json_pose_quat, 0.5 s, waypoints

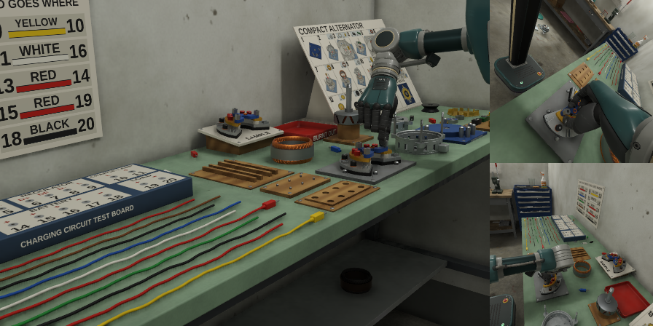R 467 -340 60, 0 1 -100, -29 96 1, 9, tips 15 30 125, 15 64 125, 7 44 74, -10 40 66, -21 39 60. Base. Camera -178 815 368, 66 -71 -27, -74 -67 -4
{"arm": {"position": [0.467, -0.340, 0.060], "rotation": [0.002, -0.149, 0.989, 0.004], "gripper": 0.009, "thumb": [0.015, 0.030, 0.125], "index": [0.015, 0.064, 0.125], "middle": [0.007, 0.044, 0.074], "ring": [-0.010, 0.040, 0.066], "little": [-0.021, 0.039, 0.060]}, "base": [0.000, 0.000, 0.000]}

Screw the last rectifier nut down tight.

{"arm": {"position": [0.466, -0.341, 0.059], "rotation": [-0.002, -0.293, 0.956, -0.001], "gripper": 0.000, "thumb": [0.015, 0.035, 0.124], "index": [0.015, 0.058, 0.125], "middle": [0.007, 0.044, 0.073]}}
